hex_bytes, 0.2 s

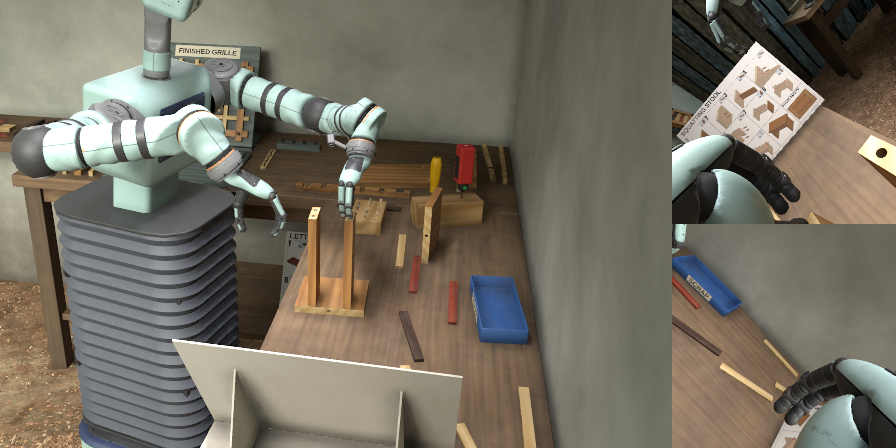R -127 569 1243, 0 100 0, 99 0 -15, 45, tips 13 10 104, 18 68 106, 4 68 105. L 36 639 1489, -1 100 -7, 24 7 97, 13, tips 11 -29 104, 17 -54 105, 3 -55 105. Base. Camera 893, 1 41 91, 100 -2 0

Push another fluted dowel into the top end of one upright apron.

7F680680880080080072F8008008008008008008008008007FC7EC74D8008008009F480E8227FD800800800800800800800800800
